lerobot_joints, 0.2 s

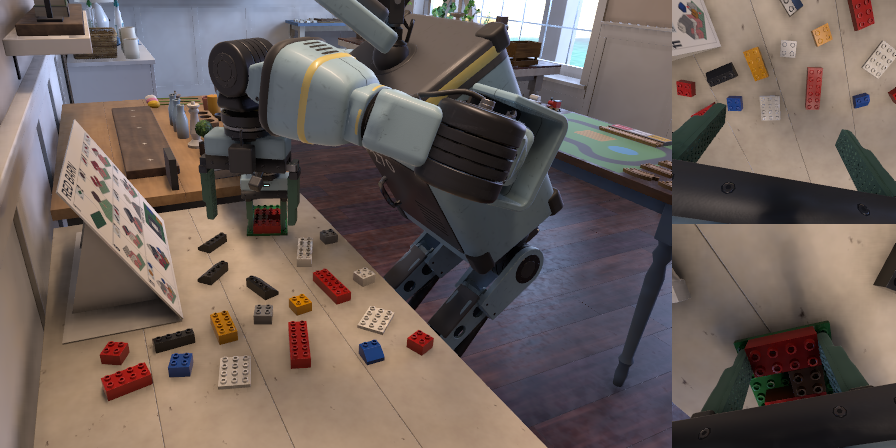R joints 128 43 -110 136 79 -75 23, 355 -158 24, 1 1 -100, 94 -33 1, 62. L joints 144 45 -92 104 -73 99 -61, 494 218 238, 0 0 -100, -85 52 0, 110. Torso joints 308. Base. Camera 682 893 561, -39 -81 -44, -91 42 3
{"right_j1.pos": 128.1, "right_j2.pos": 42.6, "right_j3.pos": -110.2, "right_j4.pos": 136.0, "right_j5.pos": 79.3, "right_j6.pos": -75.4, "right_j7.pos": 23.3, "right_grip.pos": 57, "left_j1.pos": 143.9, "left_j2.pos": 45.3, "left_j3.pos": -91.5, "left_j4.pos": 104.4, "left_j5.pos": -72.6, "left_j6.pos": 98.6, "left_j7.pos": -61.0, "left_grip.pos": 100, "t1.pos": 308.2, "forward.pos": 0.0, "left.pos": 0.0, "turn_left.pos": 0.0}

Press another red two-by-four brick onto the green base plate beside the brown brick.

{"right_j1.pos": 127.8, "right_j2.pos": 42.5, "right_j3.pos": -110.3, "right_j4.pos": 135.6, "right_j5.pos": 79.4, "right_j6.pos": -75.3, "right_j7.pos": 22.9, "right_grip.pos": 48, "left_j1.pos": 143.9, "left_j2.pos": 45.2, "left_j3.pos": -91.5, "left_j4.pos": 104.3, "left_j5.pos": -72.6, "left_j6.pos": 98.7, "left_j7.pos": -61.1, "left_grip.pos": 100, "t1.pos": 308.3, "forward.pos": -0.1, "left.pos": -0.1, "turn_left.pos": 0.0}
